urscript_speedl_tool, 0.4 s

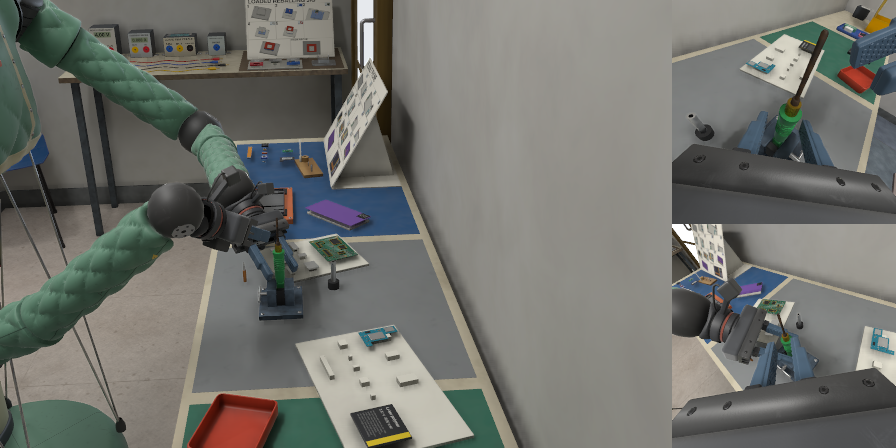R -153 567 1204, 52 52 67, 79 0 -61, 20. L -119 661 1244, 48 50 -72, -83 0 -56, 45. Base. Camera 743, -1 42 91, 100 2 0

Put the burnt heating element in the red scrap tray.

speedl(in_tool([0.071, 0.001, -0.002, 0.01, -0.34, 0.01]), a=5) # right
rq_move(208) # right
speedl(in_tool([0.000, 0.000, 0.003, 0.00, 0.00, 0.00]), a=5) # left
rq_move(151) # left
set_base([0.000, 0.000, 0.000])
